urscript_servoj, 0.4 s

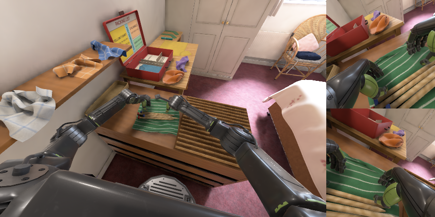R joints 56 2 -73 65 23 -61 76, 583 86 722, 2 25 -97, 100 -6 0, 36, tips 15 22 124, 21 72 126, 4 73 125, -13 71 122, -27 75 109. L joints 36 40 -41 87 42 -56 34, 569 228 721, -1 -22 -98, -100 2 1, 31, tips 15 -23 124, 21 -67 126, 4 -70 125, -13 -70 122, -28 -72 109. Torso joints 344. Base. Head 12 50. Camera 98 18 1308, 63 13 -77, 21 -98 0
servoj([0.9824, 0.0404, -1.2816, 1.1408, 0.4056, -1.0630, 1.3178]) # right
rq_move(160) # right
set_thumb([0.015, 0.022, 0.124]) # right
set_index([0.021, 0.072, 0.126]) # right
set_middle([0.004, 0.073, 0.125]) # right
set_ring([-0.013, 0.071, 0.122]) # right
set_little([-0.027, 0.075, 0.109]) # right
servoj([0.6236, 0.6909, -0.7239, 1.5174, 0.7388, -0.9762, 0.5948]) # left
rq_move(173) # left
set_thumb([0.015, -0.023, 0.124]) # left
set_index([0.021, -0.067, 0.126]) # left
set_middle([0.004, -0.070, 0.125]) # left
set_ring([-0.013, -0.070, 0.122]) # left
set_little([-0.028, -0.072, 0.109]) # left
set_torso([0.344])
set_base([0.000, 0.000, 0.0000])
set_head([0.2083, 0.8722])

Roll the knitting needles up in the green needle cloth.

servoj([0.9854, 0.0310, -1.2726, 1.1178, 0.4509, -1.0718, 1.2846]) # right
rq_move(195) # right
set_thumb([0.015, 0.028, 0.124]) # right
set_index([0.021, 0.066, 0.126]) # right
set_middle([0.004, 0.067, 0.125]) # right
set_ring([-0.013, 0.066, 0.122]) # right
set_little([-0.027, 0.067, 0.109]) # right
servoj([0.6416, 0.6826, -0.7331, 1.4968, 0.7628, -1.0152, 0.5841]) # left
rq_move(211) # left
set_thumb([0.015, -0.034, 0.123]) # left
set_index([0.021, -0.060, 0.125]) # left
set_middle([0.004, -0.065, 0.125]) # left
set_ring([-0.013, -0.064, 0.122]) # left
set_little([-0.028, -0.066, 0.109]) # left
set_base([0.000, 0.000, -0.0002])
set_head([0.2061, 0.8725])
